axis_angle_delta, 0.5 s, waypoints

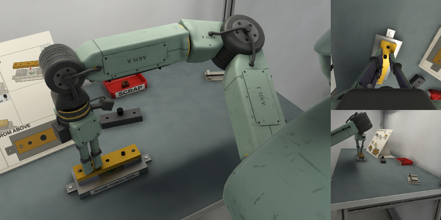R 584 195 70, 0 -1 -100, 99 13 0, 16. Base. Camera 113 304 587, 63 -44 -64, -58 -81 -2

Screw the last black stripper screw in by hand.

position: -0.1 0.0 0.3; rotation: 0.00 0.00 1.00 16.9; gripper: 1.6
base: 0.0 0.0 0.0
